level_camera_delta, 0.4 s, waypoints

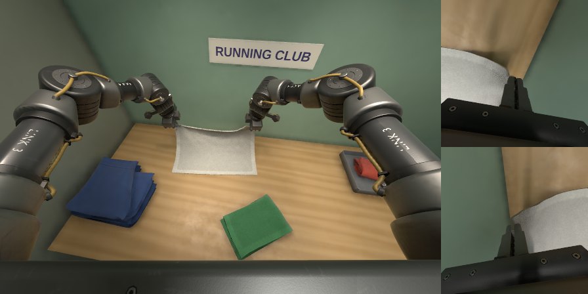R 160 582 595, -1 93 36, 0 36 -93, 3. L -234 577 606, 0 93 36, 0 -36 93, 4. Base. Head 0 51. Camera 1580, 0 78 62, 100 0 0

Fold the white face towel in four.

R500514505502500500501 L500514507502500500502 B500500500
